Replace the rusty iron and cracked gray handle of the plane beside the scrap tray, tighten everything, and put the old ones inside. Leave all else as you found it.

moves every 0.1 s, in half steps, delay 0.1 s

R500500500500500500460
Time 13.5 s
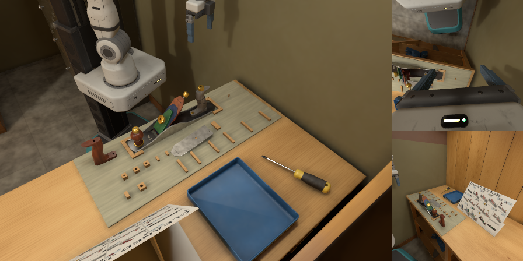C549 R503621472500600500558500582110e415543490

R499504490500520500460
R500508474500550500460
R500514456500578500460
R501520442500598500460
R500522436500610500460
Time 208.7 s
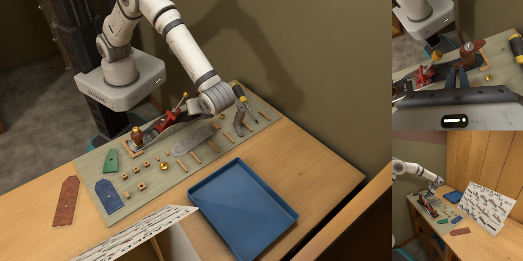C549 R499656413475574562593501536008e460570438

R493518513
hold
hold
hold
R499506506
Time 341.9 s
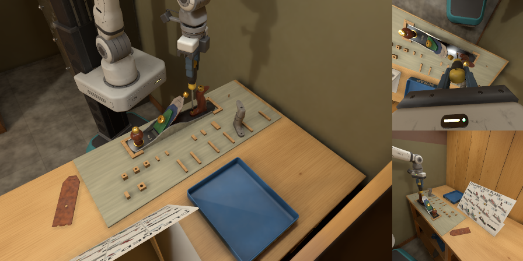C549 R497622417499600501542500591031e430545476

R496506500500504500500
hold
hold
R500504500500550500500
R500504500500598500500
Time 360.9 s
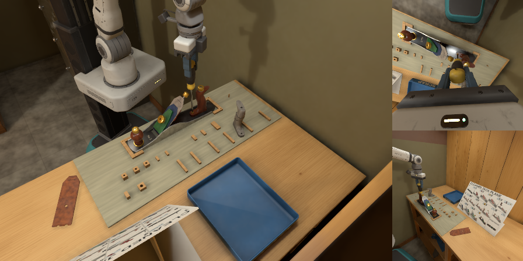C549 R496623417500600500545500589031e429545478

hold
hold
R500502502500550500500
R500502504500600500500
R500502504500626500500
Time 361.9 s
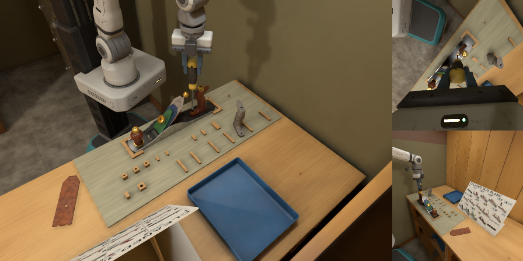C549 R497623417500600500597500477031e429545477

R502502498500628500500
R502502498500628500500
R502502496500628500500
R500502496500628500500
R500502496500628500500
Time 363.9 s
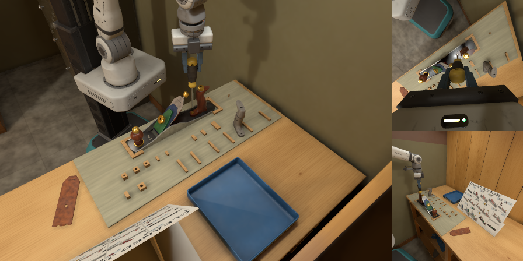C549 R497622418500600501597500526031e429545478

R496504496500374500500
R496504496500380500500
R498504496500422500500
R500504498498468500500
hold
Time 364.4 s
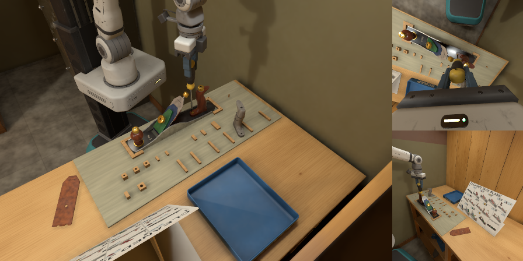C549 R496623417500600501540500592031e429545477

R504502500
R506502497
R506502497
R508502497
R508502495
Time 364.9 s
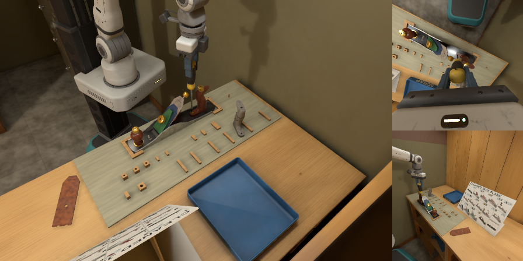C549 R496623417498600501539500592031e430545477

R508502495
R506502497500502498500
R500504500500508496500
R494504503498514496500
R492504503498512496500
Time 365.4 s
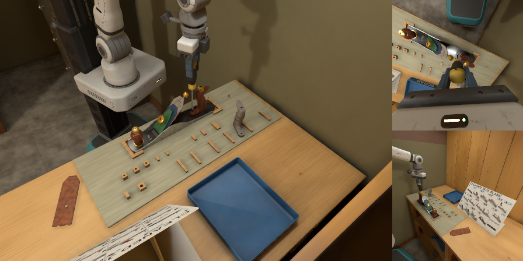C549 R497623417498600501542500591031e431545476

R496504502
hold
hold
R500502502500550500500
R502502502502600500500
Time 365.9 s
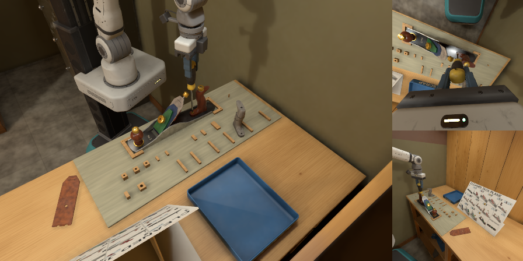C549 R496623417500600500547500588031e429545477

R502502502502626500500
R504502502502628500500
R504502502500628500500
R504502502500628500500
R502502500500628500500
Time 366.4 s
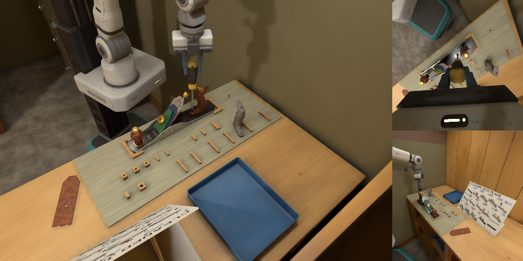C549 R497623417499600500600501499031e429545477

R502502498500628498500
R502502498500628498500
R504502498500628500500
R504502496500628500500
R502502496500628500500
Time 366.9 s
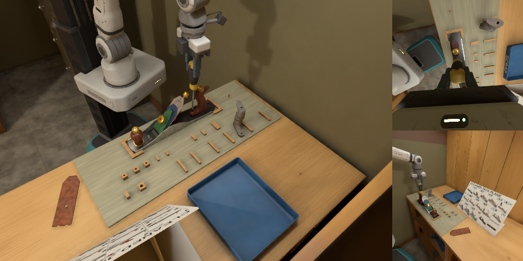C549 R498623417499600500542500409031e430545477

R500502496500628498500
R500500496500618500500
R500492498500570500500
R500484500500510500500
R500484502498444500500
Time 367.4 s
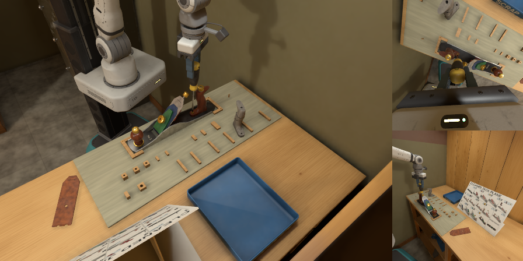C549 R498623416499600501459500409031e430545476

R500492502500400500500
R500498504500378500500
R498498504500374500500
R498500504500374500500
R498500502502374500500
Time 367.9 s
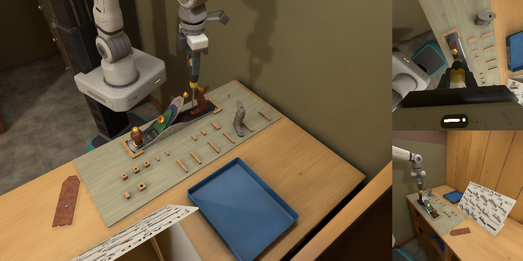C549 R497621417500600500547500412031e430545477

R498502502502372500500
R496500502500372500500
R496502502500374500500
R494502503500374500500
R494502501500372500500
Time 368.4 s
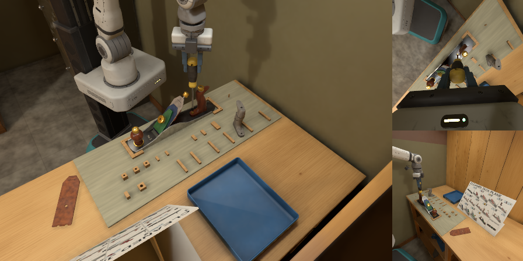C549 R497622418500600501600500503031e429545477

R496502498500372500500
R496502496500374500500
R498504496500382500500
R498504498498422500500
R500504498498468500500
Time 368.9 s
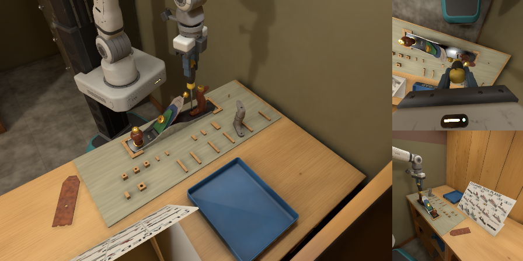C549 R496622417500600501545500589031e429545477

R502502500500494500500
R504502498
hold
R506502497
R506502497
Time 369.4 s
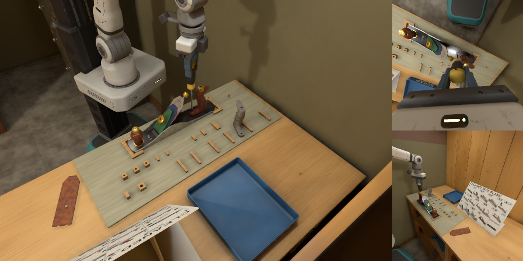C549 R496623417499600501539500592031e429545477

R508502497
R508502497
R506502497
R500504500500508496500
R494504503498514496500
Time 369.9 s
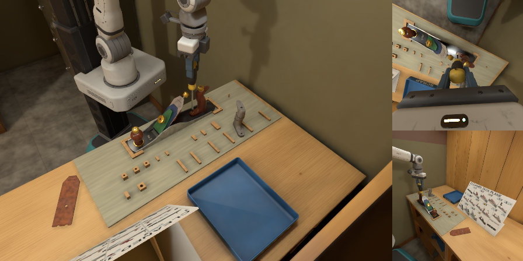C549 R497623417498600501539500592031e431545476

R494504505498512496500
hold
hold
R500502500502550500500
R500502502500600500500
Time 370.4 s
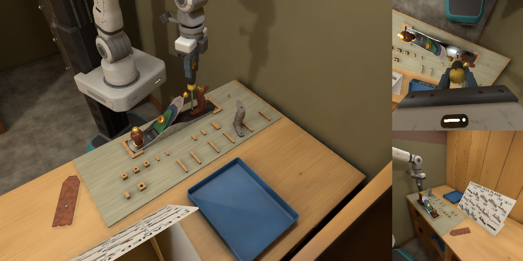C549 R496623417500600500547500588031e429545477

R502502502500626500500
R502502502500628500500
R502502500502628500500
R502502500500628500500
R502502500500628500500
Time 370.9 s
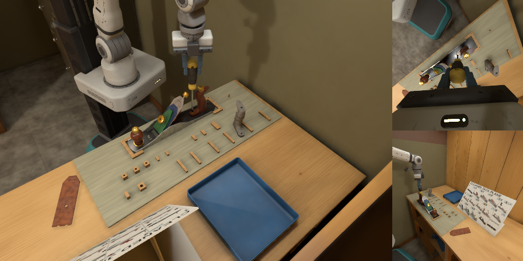C549 R497623417500600500600500499031e430545477

R502502500500628500500
R502502498500628500500
R502502498500628500500
R502502498500626500500
R502502498500626500500
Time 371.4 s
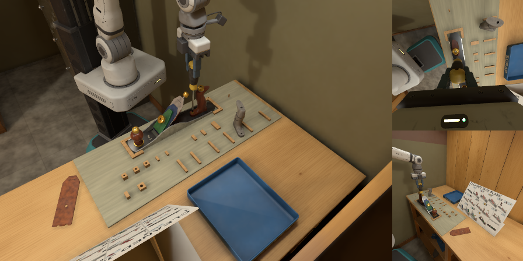C549 R497623417499600500542500409031e430545477

R500502496500628500500
R500500496500620500500
R500492498500570500500
R500484500500510500500
R500484502500444500500
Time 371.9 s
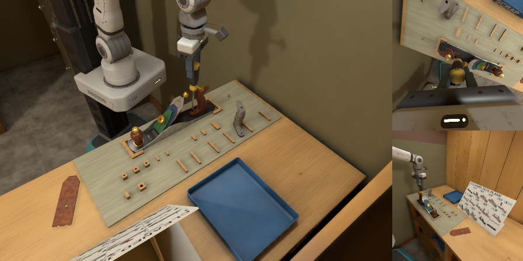C549 R498623416499600501458500409031e430545476

R500492502500400500500
R500498504500376500500
R500500504500374500500
R498500504500374500500
R498500502500374500500
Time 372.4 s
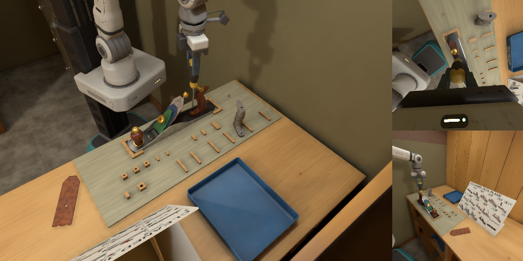C549 R498621417499600500547500412031e430545477

R496500502500372500500
R496500502500372500500
R496502502500372500500
R496502500500374500500
R496502498500374500500
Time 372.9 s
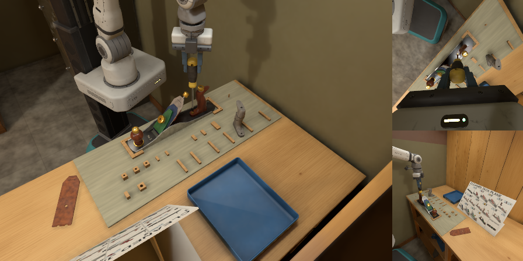C549 R497622418500600500600500504031e429545478

R496502498500374500500
R496502498500372502500
R496502498500380502500
R498504498500422500500
R500506498
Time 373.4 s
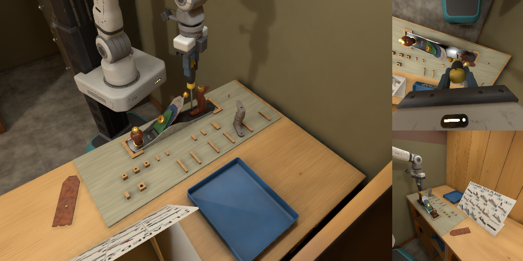C549 R496622417499600500544500590031e429545477

R502504500500494500500
R504502500
R506502497
R506502497
R506502497
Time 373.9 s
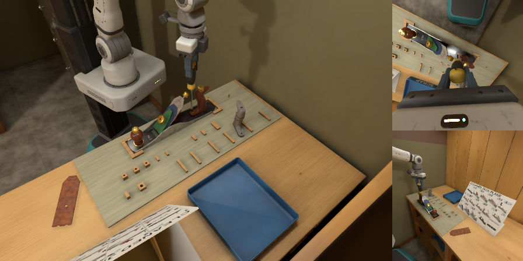C549 R496623417499600501539500592031e430545477

R508502497
R508502497
R506502497
R500504500498508496500
R494504503498516496500
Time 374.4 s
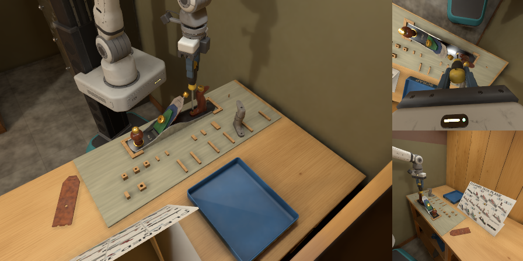C549 R497623417498600501539500592031e431545476

R492504503
R496504500500506498500
hold
hold
R502502502500550500500
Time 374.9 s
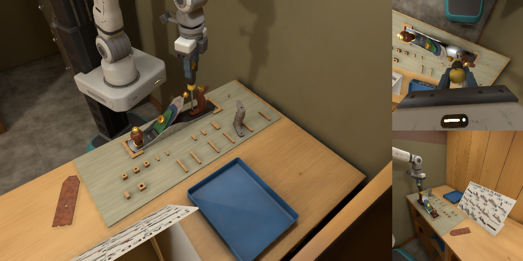C549 R496623417500600500545500589031e429545477

R502502502500600500500
R502502502500626500500
R502502500500628500500
R502502500500628500500
R502502500500628500500
